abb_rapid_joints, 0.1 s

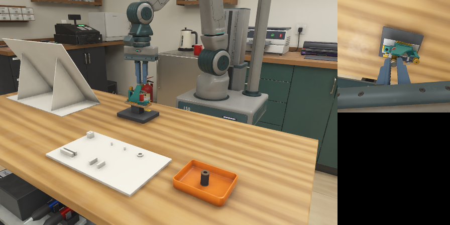R joints 25 6 6 122 -1 52 144, 412 -129 146, 0 0 -100, 30 -95 0, 11. Torso joints 453. Base. Camera 1090 413 353, -79 -50 -36, -54 84 1
MoveAbsJ [25.5,6.0,5.9,122.3,-1.1,51.8,143.7], vmax, fine, tool0;
g_MoveTo 11.1;
Set_torso [452.8];
Set_base [0.0,0.0,0.0];

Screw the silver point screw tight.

MoveAbsJ [25.5,5.9,5.9,122.3,-0.9,51.7,143.1], vmax, fine, tool0;
g_MoveTo 0.1;
Set_base [0.0,-0.1,0.0];
